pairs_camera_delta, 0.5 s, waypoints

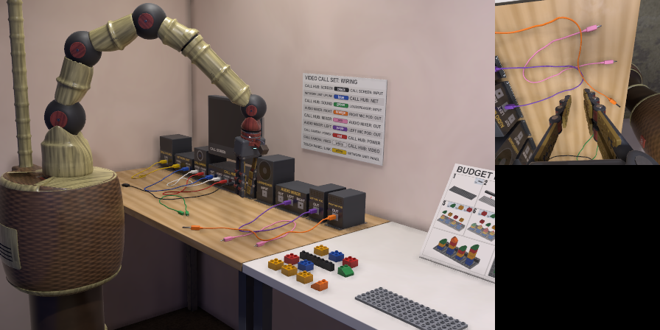R -8 79 2017, -10 93 35, -82 12 -56, 27. Base. Camera 1451, 0 -98 -21

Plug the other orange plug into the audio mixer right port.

position x=-120 y=+28 z=+5 rotation rx=+0.3 ry=-36.6 rz=-7.7 | base forward=+0 left=+0 turn_left=+0.0
